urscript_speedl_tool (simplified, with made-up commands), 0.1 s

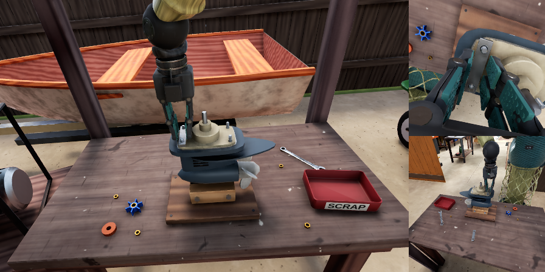R -78 295 473, 0 100 0, 100 0 1, 21. Base. Camera 553, -4 56 83, 100 7 0

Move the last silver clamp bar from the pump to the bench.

speedl(in_tool([-0.002, 0.000, 0.032, 0.00, 0.00, 0.00]), a=5)
rq_move(207)
set_base([0.000, 0.000, 0.00])
